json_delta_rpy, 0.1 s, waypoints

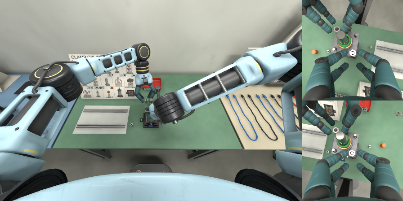R 371 -28 188, 44 8 -89, 18 -98 0, 22, tips 18 -19 131, 19 19 131, -19 18 130, -19 -17 130. L 454 27 187, -45 -9 -89, -19 98 0, 23, tips 19 20 131, 19 -20 131, -19 -17 130, -19 17 130. Base. Head 0 54. Camera 127 0 623, 58 0 -81, 0 -100 0

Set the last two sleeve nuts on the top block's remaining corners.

{"right": {"position": {"x": -2.0, "y": -5.3, "z": 4.5}, "rotation": {"roll": 0.0, "pitch": 0.1, "yaw": 9.5}, "thumb": {"thumb_x": 0.0, "thumb_y": 0.5, "thumb_z": 0.0}, "index": {"index_x": 0.0, "index_y": 1.2, "index_z": 0.1}, "middle": {"middle_x": 0.0, "middle_y": 1.3, "middle_z": 0.3}, "ring": {"ring_x": 0.0, "ring_y": -1.3, "ring_z": 0.3}}, "left": {"position": {"x": 1.6, "y": 6.2, "z": 5.4}, "rotation": {"roll": 0.0, "pitch": 0.1, "yaw": 9.0}, "thumb": {"thumb_x": 0.0, "thumb_y": 0.4, "thumb_z": -0.1}, "index": {"index_x": 0.0, "index_y": -0.1, "index_z": -0.1}, "middle": {"middle_x": 0.0, "middle_y": -1.3, "middle_z": 0.3}, "ring": {"ring_x": 0.0, "ring_y": 1.3, "ring_z": 0.3}}, "head": {"pan": 0.1, "tilt": -0.3}}
